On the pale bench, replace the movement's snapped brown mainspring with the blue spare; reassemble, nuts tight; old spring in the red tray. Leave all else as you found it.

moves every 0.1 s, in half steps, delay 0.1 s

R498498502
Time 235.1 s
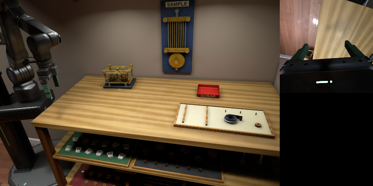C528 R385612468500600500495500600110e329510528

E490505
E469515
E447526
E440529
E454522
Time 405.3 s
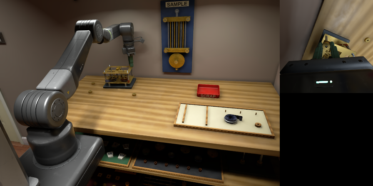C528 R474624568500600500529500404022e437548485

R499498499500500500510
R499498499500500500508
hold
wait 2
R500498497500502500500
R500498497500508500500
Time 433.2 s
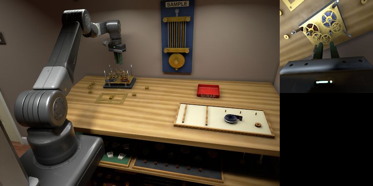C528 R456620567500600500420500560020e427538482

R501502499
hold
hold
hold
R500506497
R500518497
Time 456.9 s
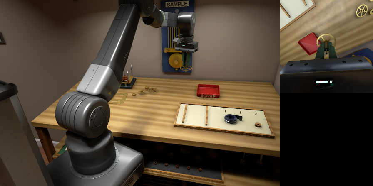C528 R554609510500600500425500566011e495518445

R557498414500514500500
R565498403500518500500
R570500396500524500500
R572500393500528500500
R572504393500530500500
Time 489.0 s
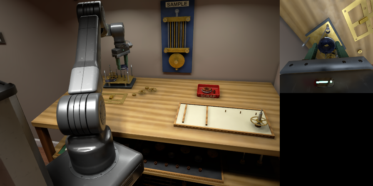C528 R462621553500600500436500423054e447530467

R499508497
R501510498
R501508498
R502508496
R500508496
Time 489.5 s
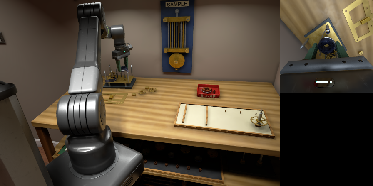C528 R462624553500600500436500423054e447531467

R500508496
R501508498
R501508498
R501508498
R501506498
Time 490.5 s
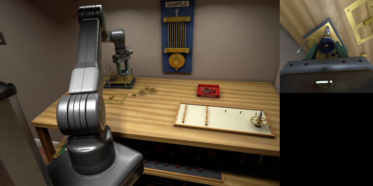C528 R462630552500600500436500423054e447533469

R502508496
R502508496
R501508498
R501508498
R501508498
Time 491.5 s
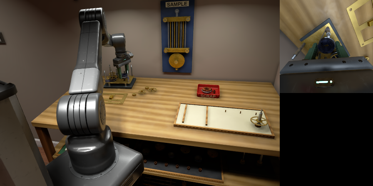C528 R462636552500600500436500423054e447536470

R501508498
R501508498
R499508497
R499508497
R502506496
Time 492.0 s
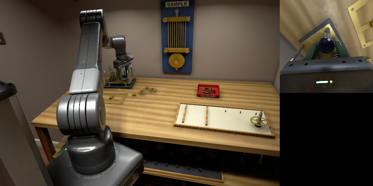C528 R462639552500600500436500423054e447538471

R502506496
R502508496
R501508498
R501506498
hold
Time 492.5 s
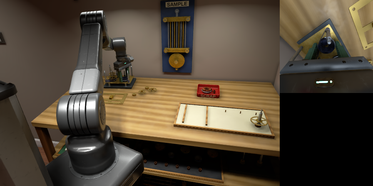C528 R462641552500600500436500423054e447539472

R501498498
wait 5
R501498498500500500511
hold
hold
hold
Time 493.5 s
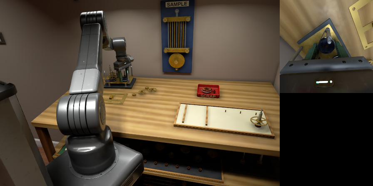C528 R462641552500600500436500423054e447539472

hold
R500498496
hold
hold
R499496497
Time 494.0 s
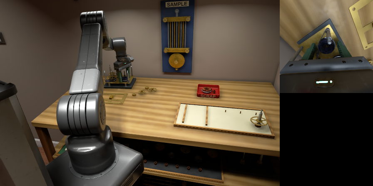C528 R462641552500600500436500423065e447539472

R499490497
R501478498
R501464498
R502444496
R499428497
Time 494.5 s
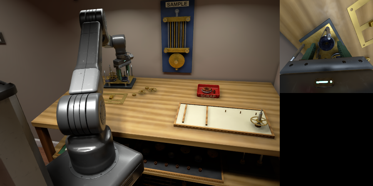C528 R462634552500600500436500423065e447535470

R500420496
R505424494
R523438480500502500500
R542456463500504500500
R563468444500508500500
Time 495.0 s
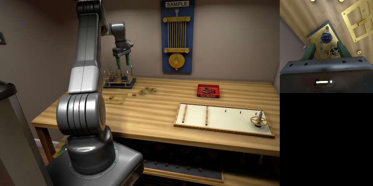C528 R467617548500600500435500424065e450525463

R578476431500514500500
R588482423500520500500
R595484419500528500500
R596488416500536500500
R596490416500544500500
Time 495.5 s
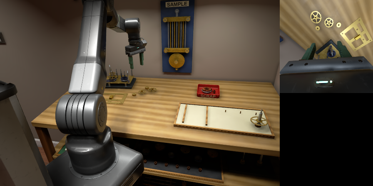C528 R490613529500600501420500441065e461511451

R596492416498550499500
R598492416498554499500
R596494416500556500500
R596496416500556500500
R596496416498554499500
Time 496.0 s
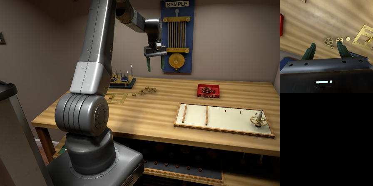C528 R516611506500600501401500486065e474504440

R598498416498554499500
R596498416500556500500
R596500416500556500500
R596502416498554499500
R596504416498554499500
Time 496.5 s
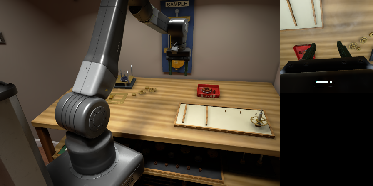C528 R543611484499600500407499537065e487502430

R596504417501556498500
R596504417501556498500
R596504417498554499500
R596506417498554499500
R594508417500554500500
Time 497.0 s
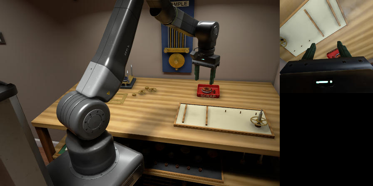C528 R569613462500600500438500578065e502505422

R594510417500550500500
R596510417499544497500
R595514419499538497500
R592516420500530500500
R588520423500524500500
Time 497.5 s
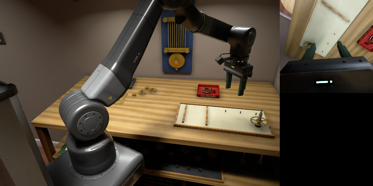C528 R595617440499600500473500596065e518513414

R578522431499516497500
R565524443499508497500
R547524458
R532524471
R515518483500500500500
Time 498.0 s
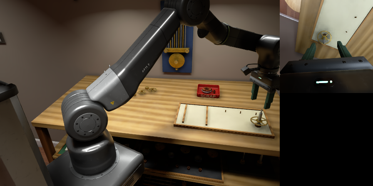C528 R612624426500600500480500598065e530524409

R505512494
R499506497
hold
hold
hold
hold
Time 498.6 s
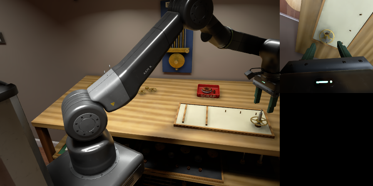C528 R613626425500600500481500598065e532525409

R497498501
R495498502
R494498504
R495498502
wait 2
R498508499500500500460
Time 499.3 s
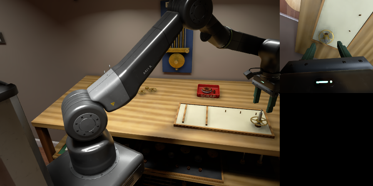C528 R612626426500600500481500598065e531525409

R496522498500500500460
R496540498500500500460
R498550499501500498467
R498546499
R498534499
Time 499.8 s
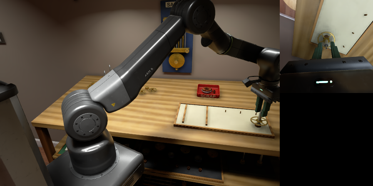C528 R612637426500600500481500598025e534530410

R497520501
R497510501
hold
R496498498
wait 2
R498498499500500500478
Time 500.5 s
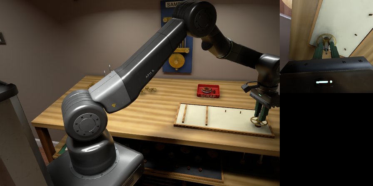C528 R612640425500600500481500598022e535531411

hold
hold
hold
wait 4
R497488501
R497478501
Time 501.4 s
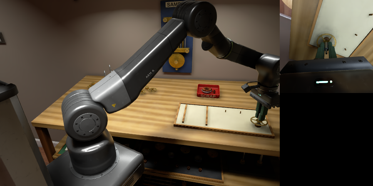C528 R612640425500600500481500598011e535531410

R497464501
R496456498
R496454498
R498462499
R498476499
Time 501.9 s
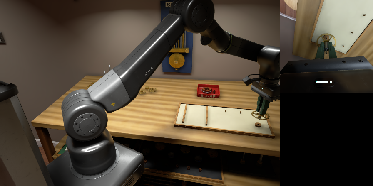C528 R612630425500600500481500598011e532526409

R498484499
hold
hold
hold
B500503504
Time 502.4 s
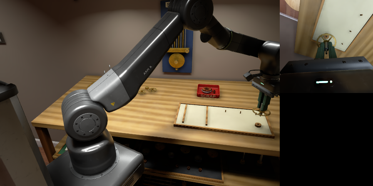C528 R612628425500600500481500598011e532526409

B498511516
B496522534
R492494503498500499500 B494532550
B492539560
R497498501 B491543565
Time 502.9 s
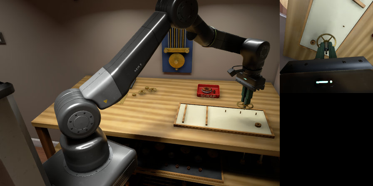C528 R594628449500600500470500595011e512525426

B491543565
B492538560
B494531549
B496521534
B498510516
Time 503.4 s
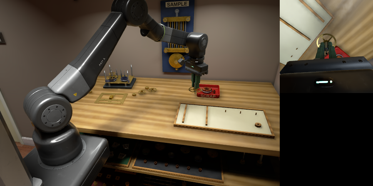C528 R553628487500600500450500587011e481526446

hold
hold
hold
hold
hold
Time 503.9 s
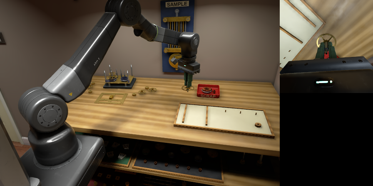C528 R550628489500600500449500586011e480526447

hold
hold
R497494500
R494492500
R489484506
R477478514
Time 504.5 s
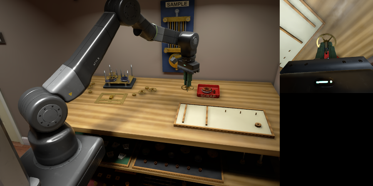C528 R550627490500600500449500586011e479525447

R459470526500496500500
R440468539500492500500
R422466552500488500500
R410468560500484500500
R403468567500478500500
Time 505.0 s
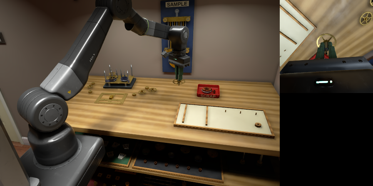C528 R535619500500600500443500582011e468518450

R400470570501472501500
R398474570501470501500
R398476570500472500500
R396478571500472500500
R396480571500470500500
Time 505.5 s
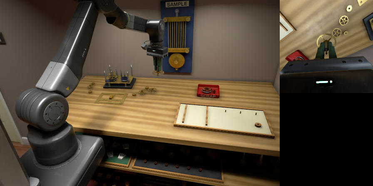C528 R509613519500600500424500565011e452514457

R398482570500470500500
R398482570501472501500
R398486570501474501500
R400490570500478500500
R406496564500484500500
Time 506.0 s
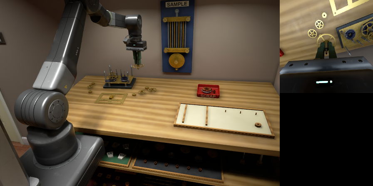C528 R481609539500600500410500543011e438516464

R415498559501490501500
R430504546501494501500
R447514535
R472530520
R489546508
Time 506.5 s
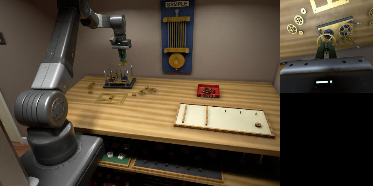C528 R462611552500600500407500537011e430521471

R497556500
R500560497
R500550497
R500538497
R500524497
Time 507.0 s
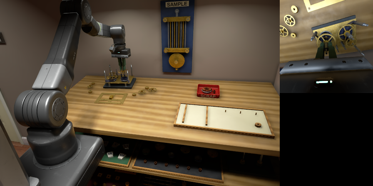C528 R462626553500600500407500537011e431527475

R500514497
R500506497
hold
hold
R499498499
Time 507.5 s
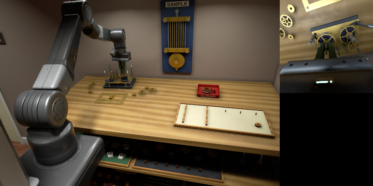C528 R462629553500600500407500537011e431528476

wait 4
R503498497
hold
hold
hold
R500500497
R500504497
R500508497
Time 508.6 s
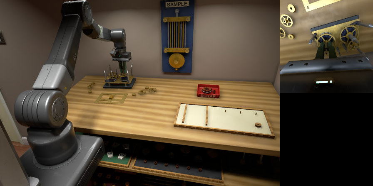C528 R462629552500600500407500537011e431528476

R499508499
R499508499
R499506499
R500508497
R500510497
